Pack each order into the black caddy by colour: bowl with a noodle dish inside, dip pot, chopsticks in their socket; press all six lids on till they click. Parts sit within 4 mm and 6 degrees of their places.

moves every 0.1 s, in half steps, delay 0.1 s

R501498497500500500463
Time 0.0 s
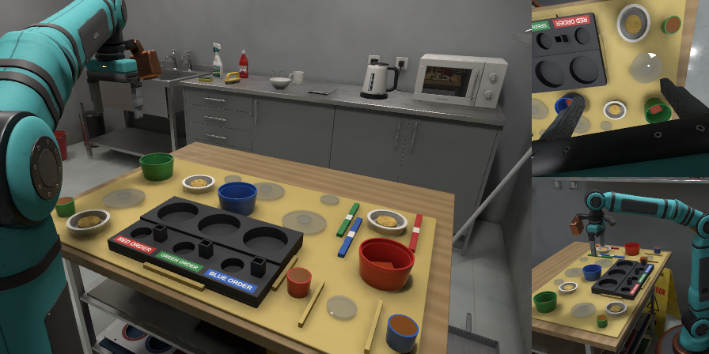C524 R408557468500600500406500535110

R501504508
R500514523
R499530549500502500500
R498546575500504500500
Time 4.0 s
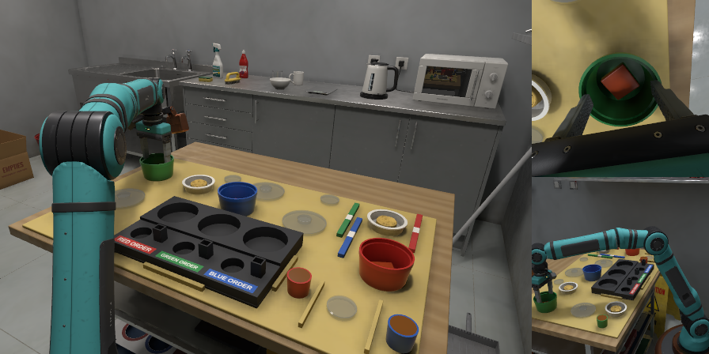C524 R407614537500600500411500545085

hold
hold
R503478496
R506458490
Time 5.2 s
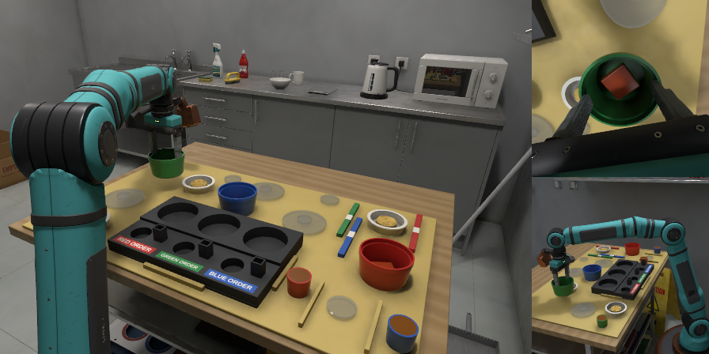C524 R423601513500600500411500545085

R582476380
R582478380
R582478380
R581476378
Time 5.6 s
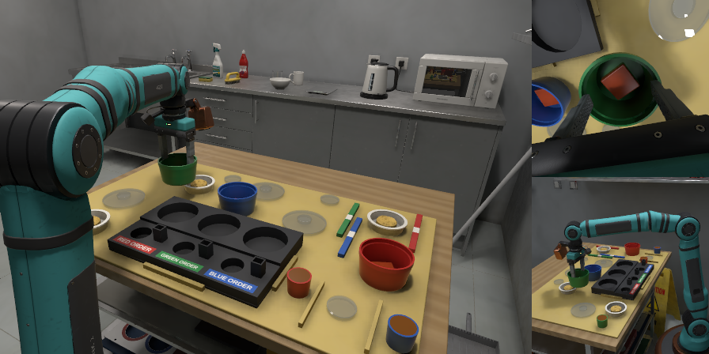C524 R437598494500600500411500545085

R582476378
R582476378
R582476380
R581478380
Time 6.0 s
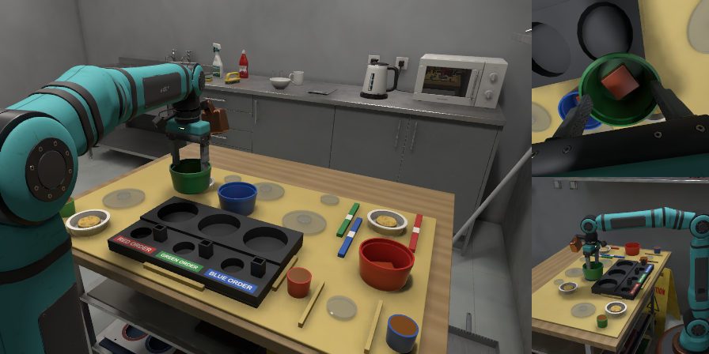C524 R450595474500600500411499545085

R581482380
R581490380
R577512387
R568534400
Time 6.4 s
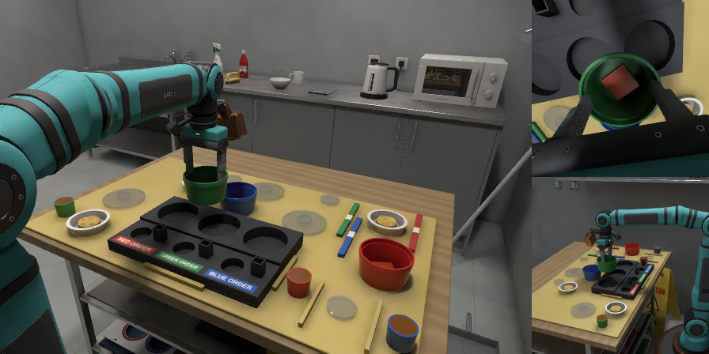C524 R463592455499600500411499545085

R549552428
R527556457
R511540481
hold
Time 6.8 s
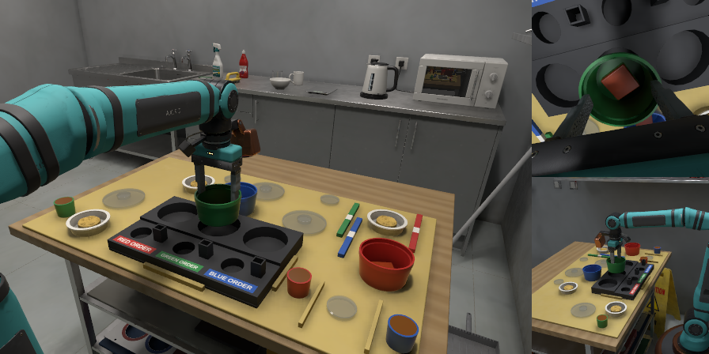C524 R471600444500600500411500545085

hold
hold
hold
hold
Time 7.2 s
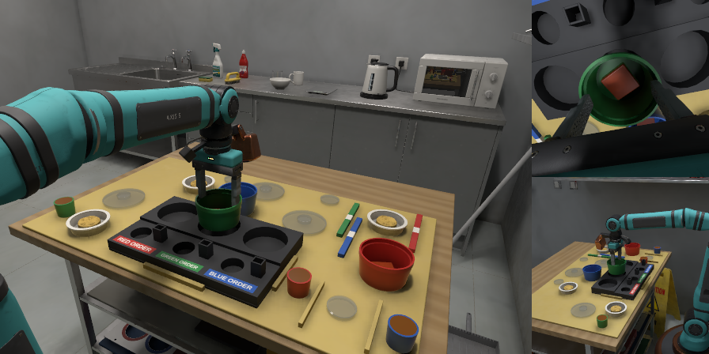C524 R471602443500600500411500545085

hold
R498498501
hold
hold
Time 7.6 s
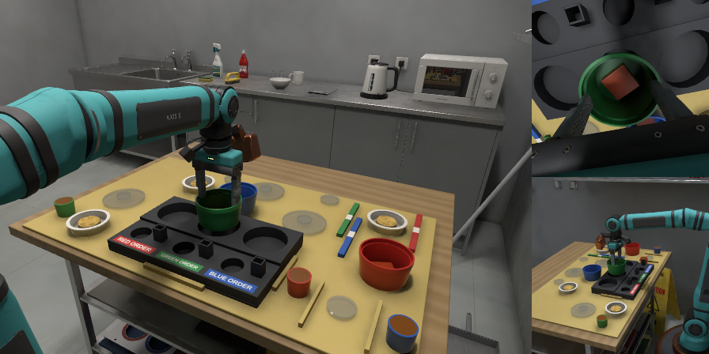C524 R471602444500600500411500545085

R499498498
hold
hold
R499512498
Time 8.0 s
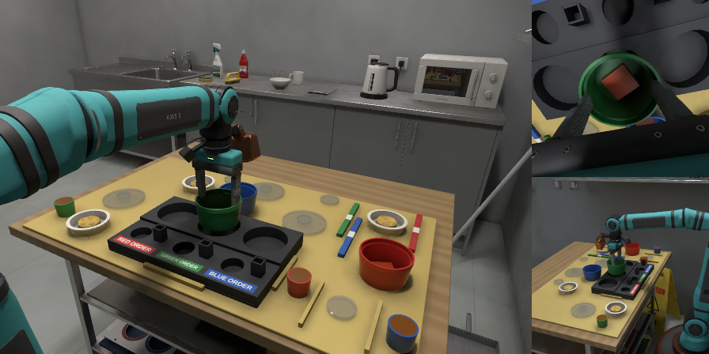C524 R471602444500600500411500545085

R500526500
R500540500
R499544498
R501540497
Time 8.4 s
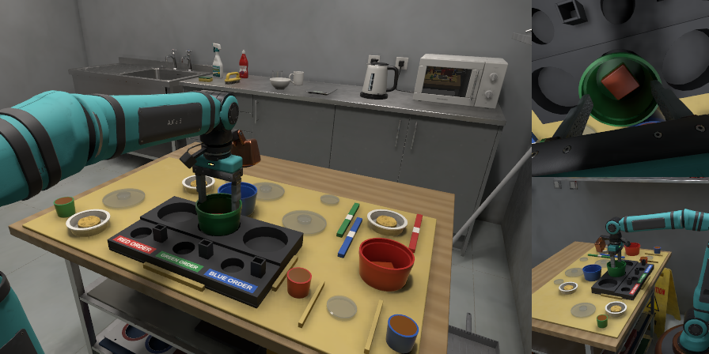C524 R471607444500600500411500545085

R500532496
R499518498
R499508498
hold
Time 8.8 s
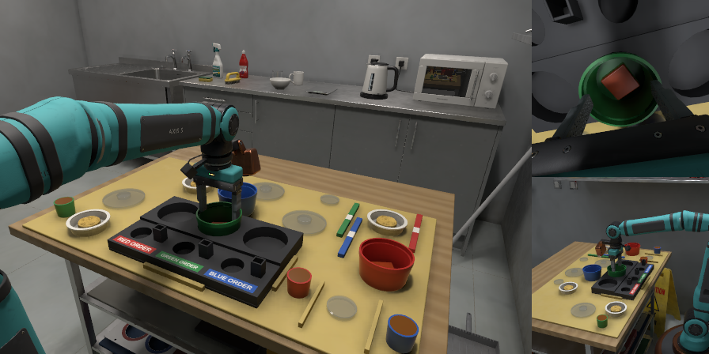C524 R471612444500600500411500545085

hold
hold
R499498498500500500490
hold
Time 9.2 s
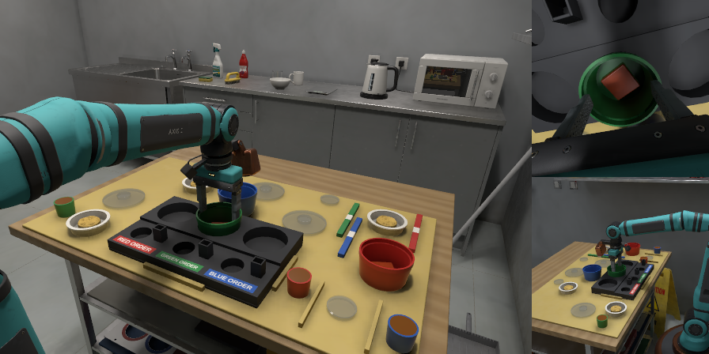C524 R471612444500600500411500545083

hold
R499498498
hold
hold
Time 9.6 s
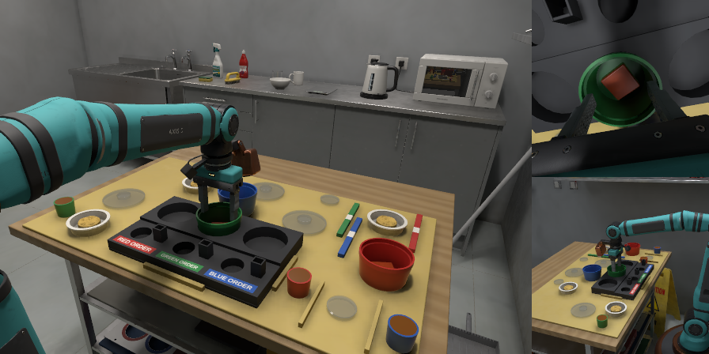C524 R471612444500600500411500545075

R499480498
R501462502
R505448518
R509448540
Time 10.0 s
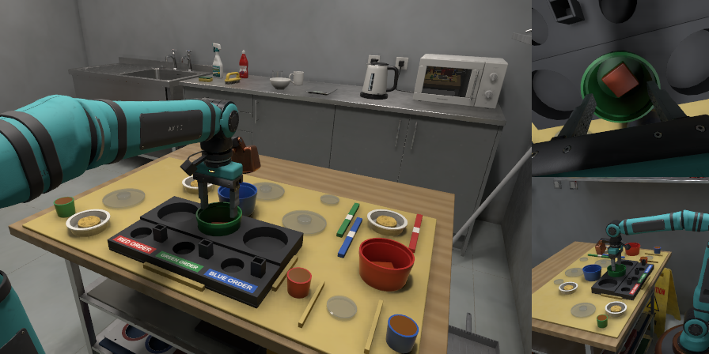C524 R471609444500600500411500545075

R517458572
R524468596
R527480612
R530488617
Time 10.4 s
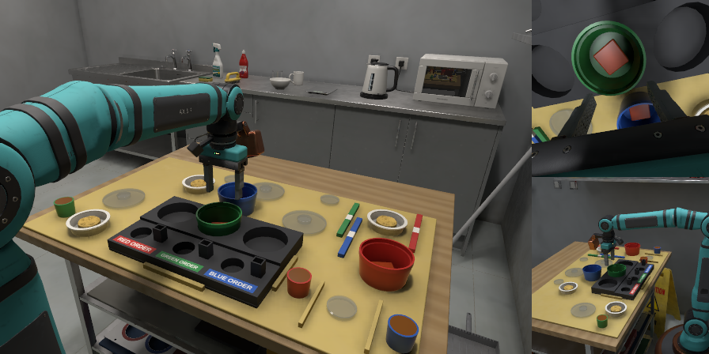C524 R474602456500600500411500545075

R527498616
R526506608
R520518584
R513526556
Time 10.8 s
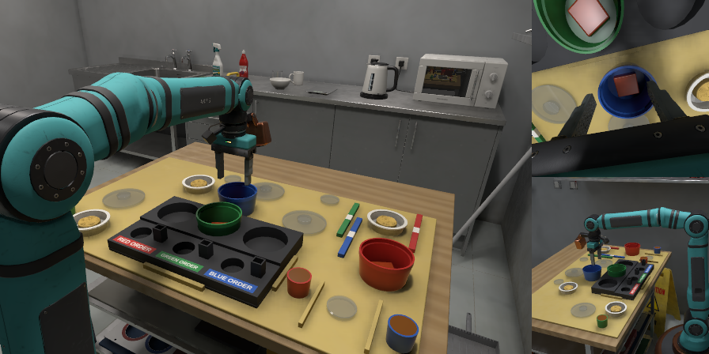C524 R479602475500600499411500545075

R507522528
hold
hold
hold
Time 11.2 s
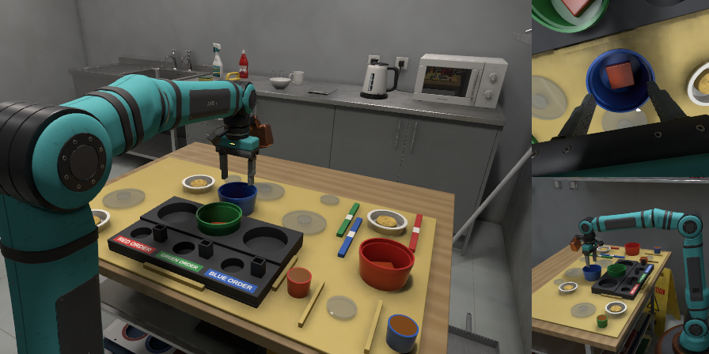C524 R480606480500600500411500545075

R499518498
R499538498
R499550498
R499544498
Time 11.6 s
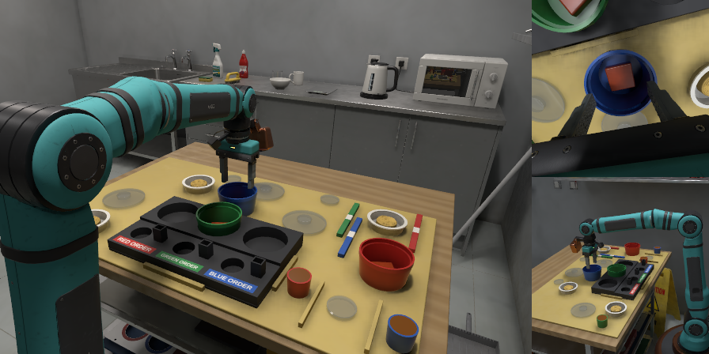C524 R480610480500600500411500545075

R499528498
R499512498502500499513
hold
hold
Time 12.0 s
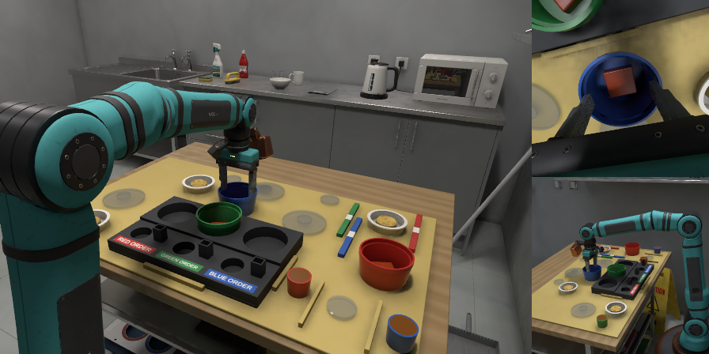C524 R480614480500600500411500545085

hold
R499498498
hold
hold
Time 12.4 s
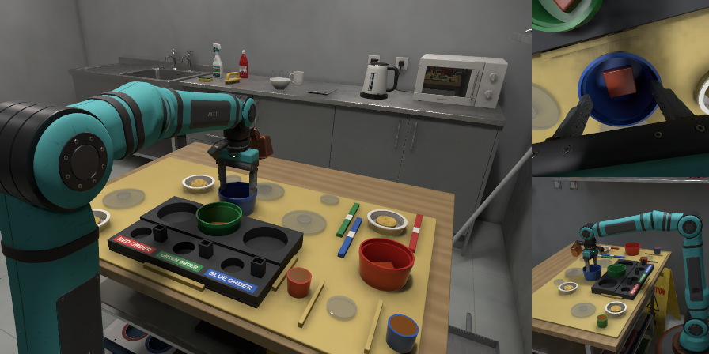C524 R480614480500600500411500545085

R499476498
R500450496
R505414484
R511394465
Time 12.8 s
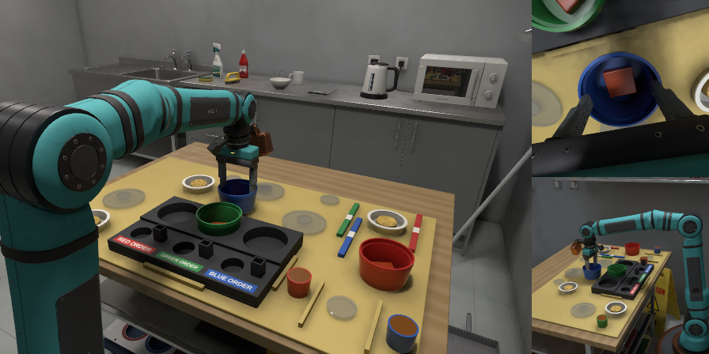C524 R480610480500600500411500545085

R522392437
R532402412
R543426391
R548446379
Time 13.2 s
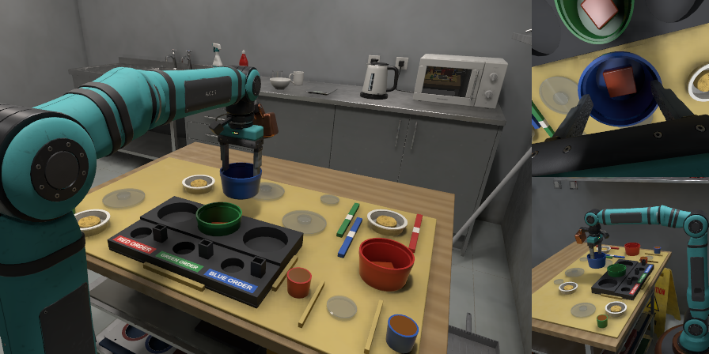C524 R484594470500600501411500545085

R551466371
R550476369
R551492366
R551508371
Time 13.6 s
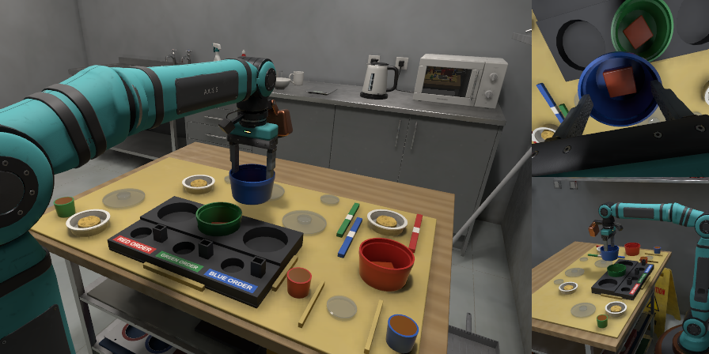C524 R492588449500600501411500545085

R544540388
R535568410
R522578442
R510572468
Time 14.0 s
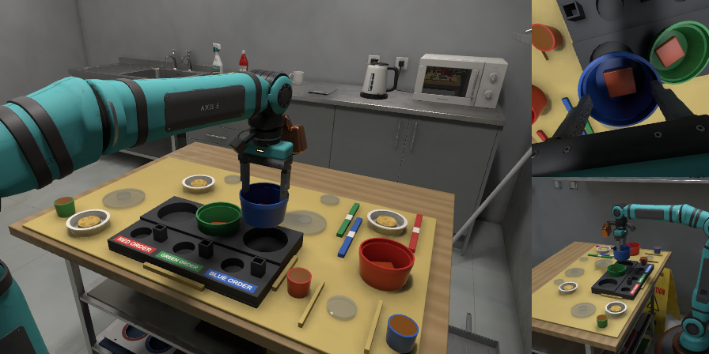C524 R499595432500600501411500545085

R502544486
R499522494
R499504498500500500500
hold
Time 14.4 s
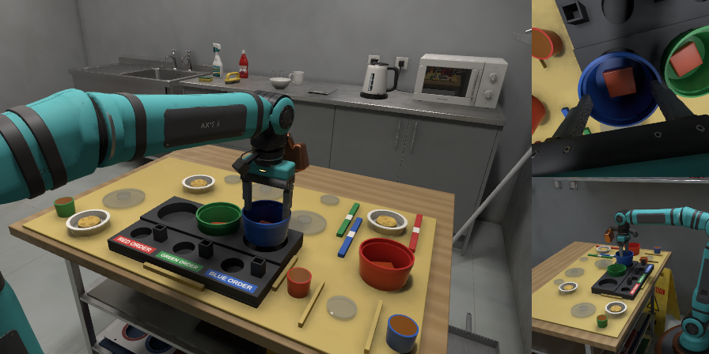C524 R500603429500600500411500545085

R499498498
hold
R499504498
R499518498
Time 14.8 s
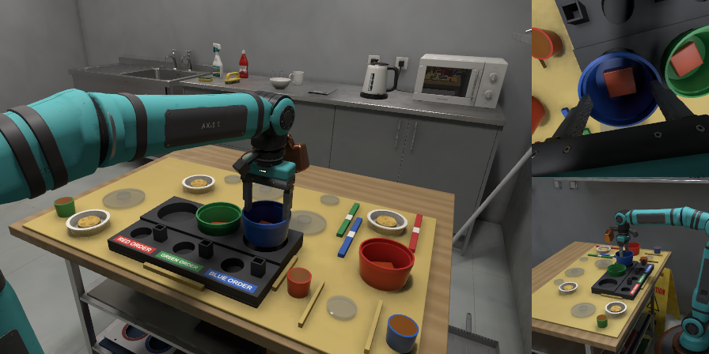C524 R500603429500600500411500545085

R499532498
R499542498
R499540498
R499534498
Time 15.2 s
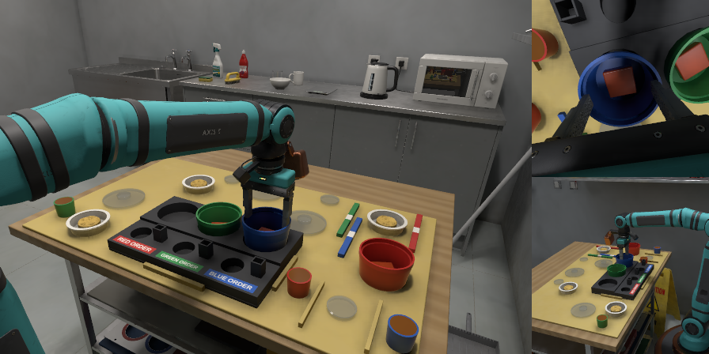C524 R500608429500600500411500545085

R499524498
hold
hold
hold
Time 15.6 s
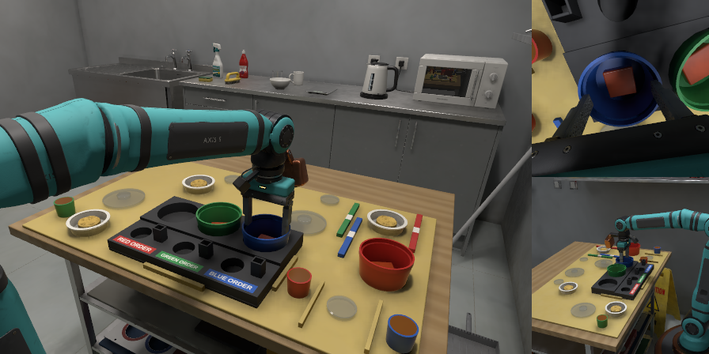C524 R500612429500600500411500545085

hold
R499498498500500500490
hold
hold
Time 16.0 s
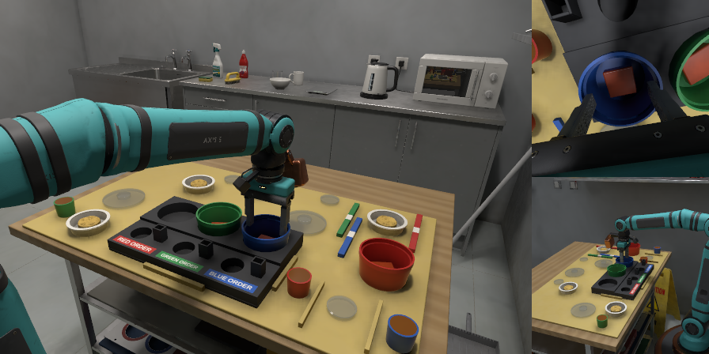C524 R500612429500600500411500545075

hold
hold
hold
R499480498
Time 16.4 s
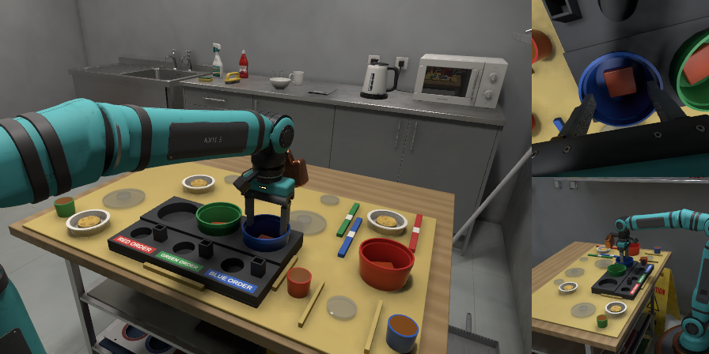C524 R500612429500600500411500545075

R504460498
R524446490
R554448482
R587460469
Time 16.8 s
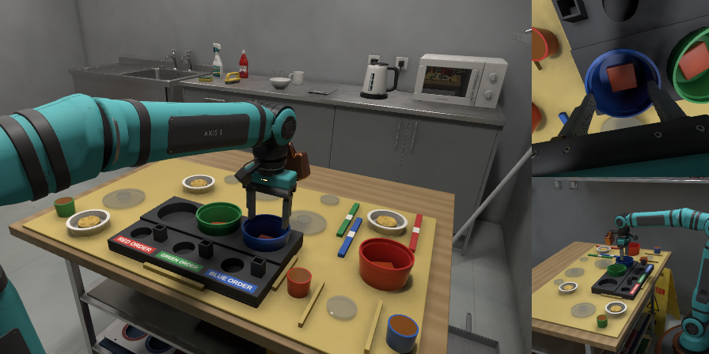C524 R502607429500600500411500545075

R612470463500500500497
R627482458500500500497
R632488455
R634492454
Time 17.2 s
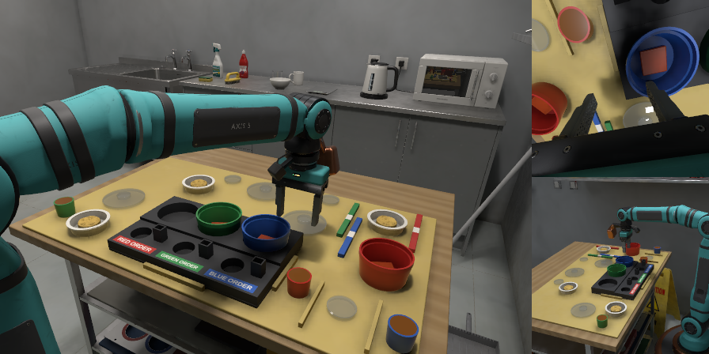C524 R520602423499600501411499545072

R634494454
R632494455
R632496455
R629502454
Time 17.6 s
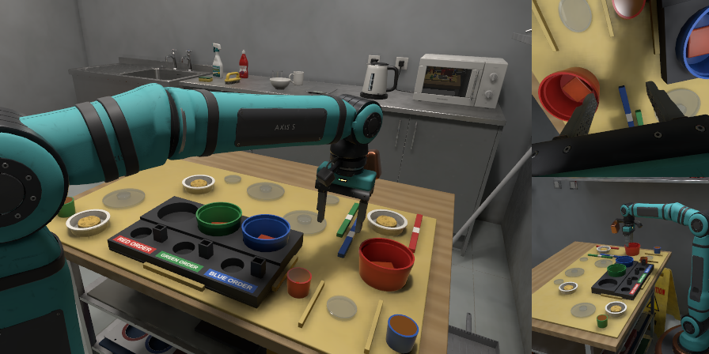C524 R542601416499600501411499545072

R622510458
R597522466
R569528476
R536524486
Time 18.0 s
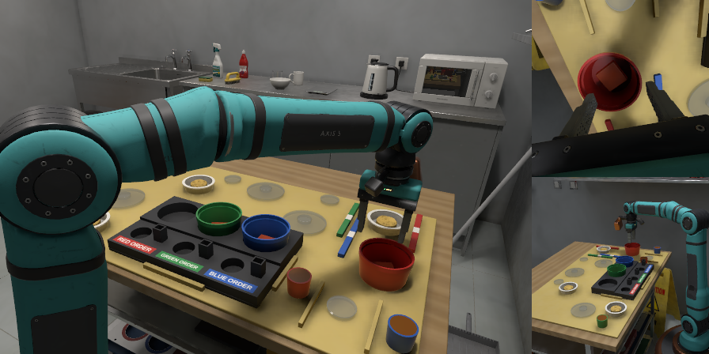C524 R560603410499600501411499545072

hold
R501502497499500498500
hold
hold
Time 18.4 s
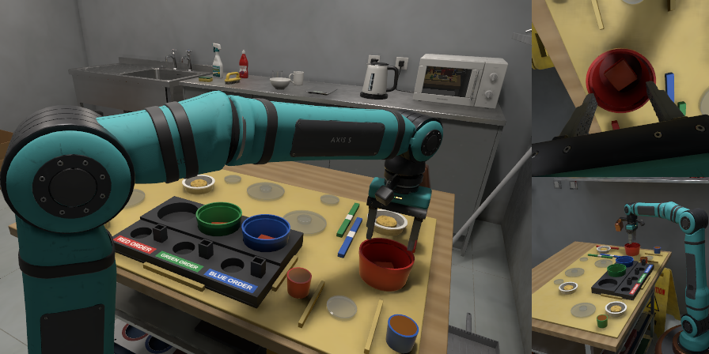C524 R564606408500600500411499545072

hold
hold
hold
hold
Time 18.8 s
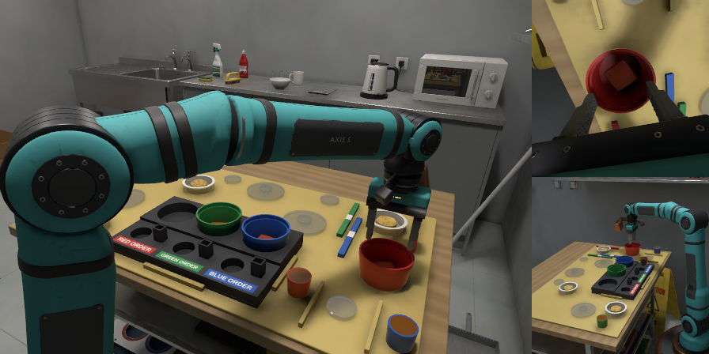C524 R564606408500600500411500545072

hold
R496516500
R495534498
R495546498
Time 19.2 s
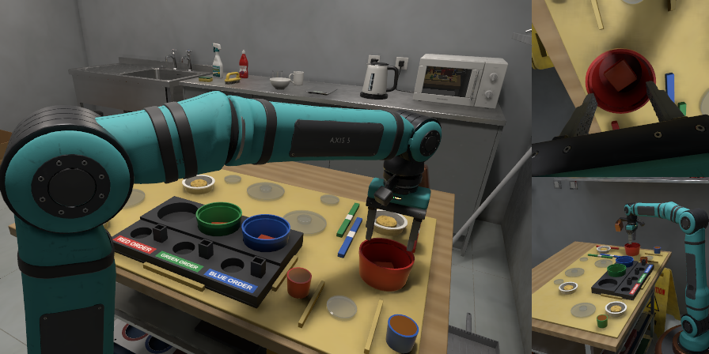C524 R564607408500600500411500545072

R496542497
R497526499
R497512499500500500516
hold
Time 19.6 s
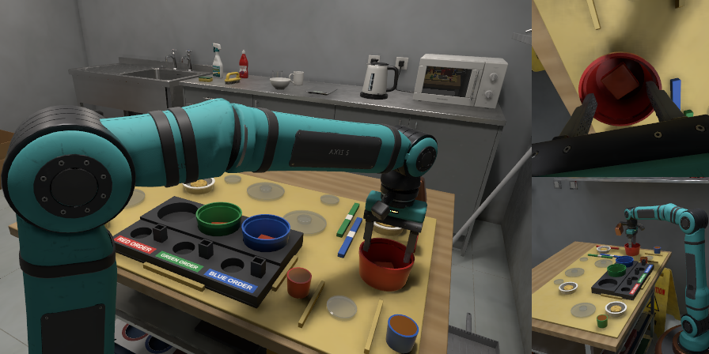C524 R564614408500600500411500545074

hold
hold
hold
hold
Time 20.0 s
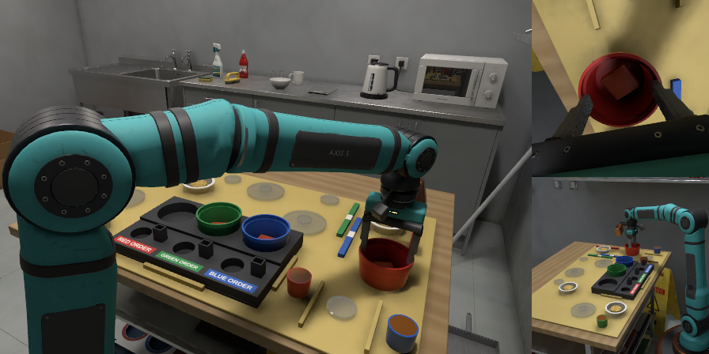C524 R564614408500600500411500545085

R497472499
R494446501
R480410505
R460392514
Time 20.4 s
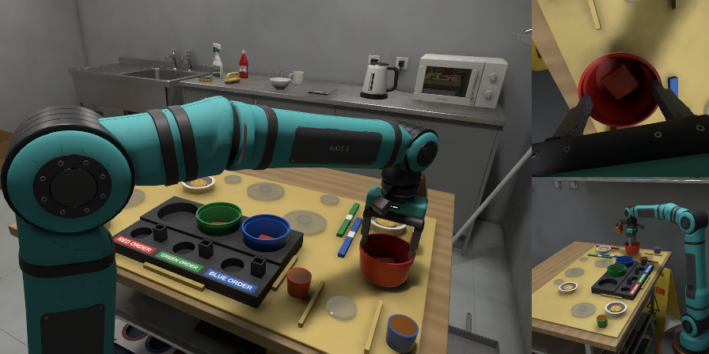C524 R564610409500600500411500545085

R429394527
R401412539
R378440547
R367462552
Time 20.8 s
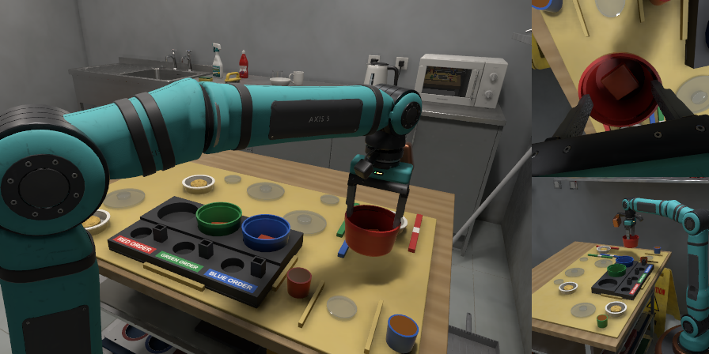C524 R553594413500600500411500545085

R363478554
R362486555
R360488555
R360488555
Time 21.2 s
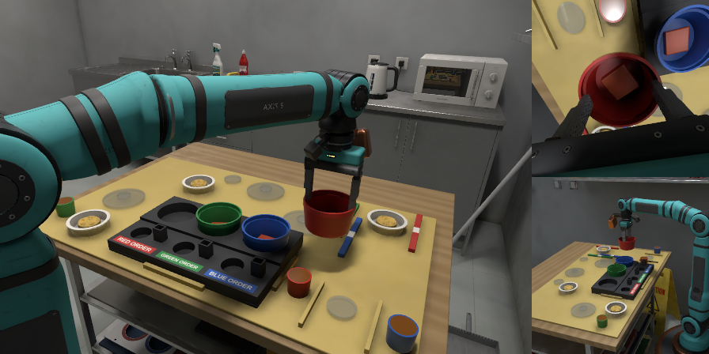C524 R531591422500600500411500545085

R358490556
R360490555
R360490555
R360488555
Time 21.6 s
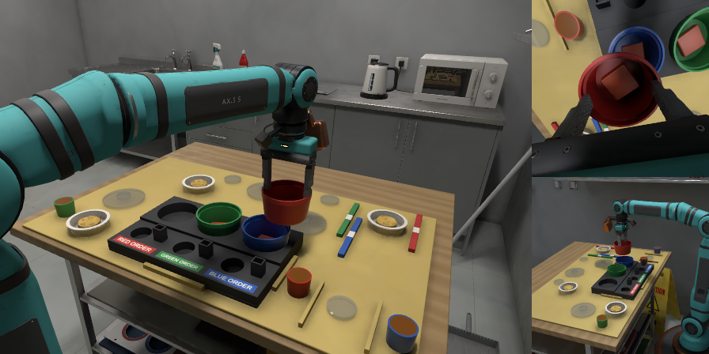C524 R508589431500600500411501545085

R360488555
R360488555
R360490555
R361490557
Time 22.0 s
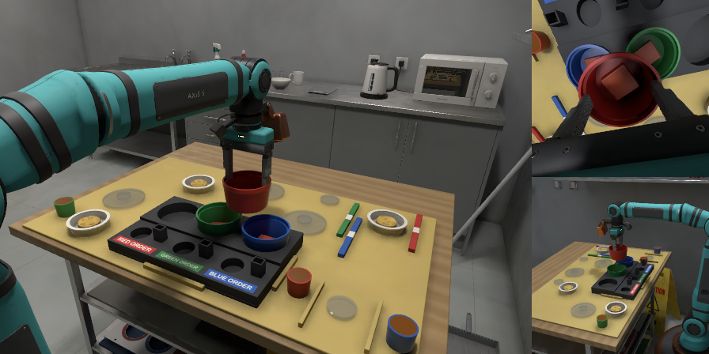C524 R486587440501600500411501545085

R361490557
R360492555
R360504555
R365520553
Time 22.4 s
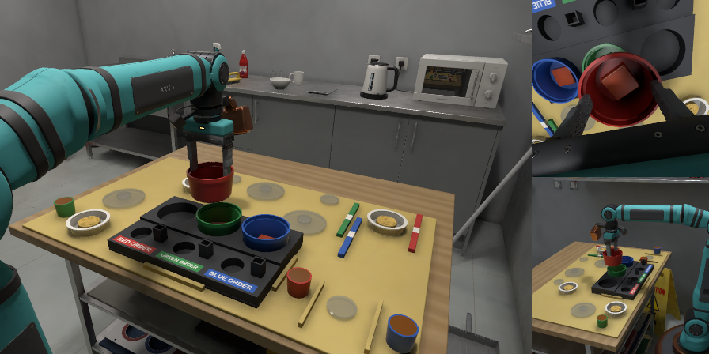C524 R463586450501600500411501545085

R383550548
R405576539
R437586525
R464576514
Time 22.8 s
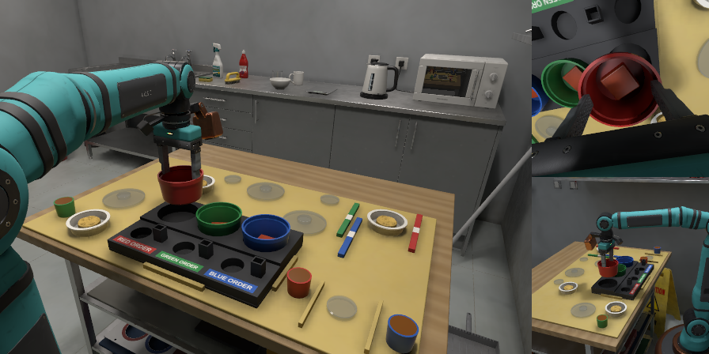C524 R445594458501600500411501545085

R487548505
R497524499
hold
hold
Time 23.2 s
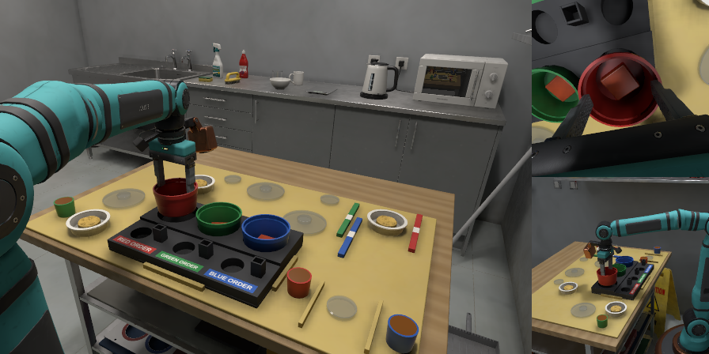C524 R442602459500600500411500545085

hold
hold
hold
hold
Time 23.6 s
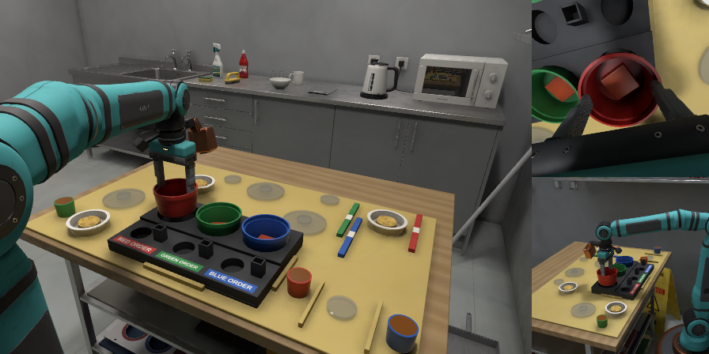C524 R442603459500600500411500545085

R503498496
hold
hold
hold
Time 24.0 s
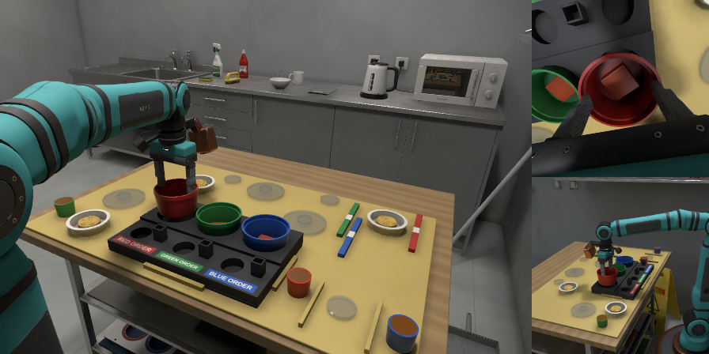C524 R442603459500600500411500545085

hold
R499510498
R499526498
R499540498
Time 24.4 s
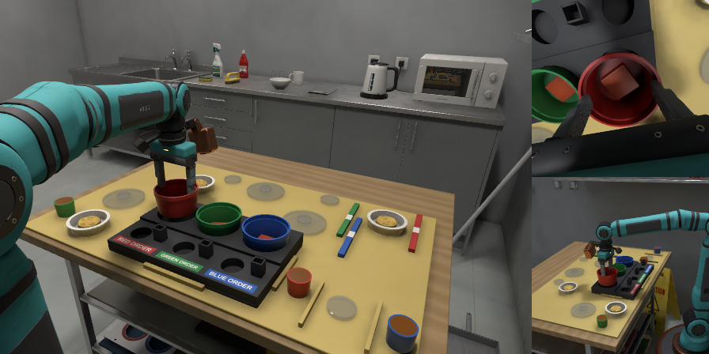C524 R442604459500600500411500545085

R500544500
R500538500
R501530497
R501516497
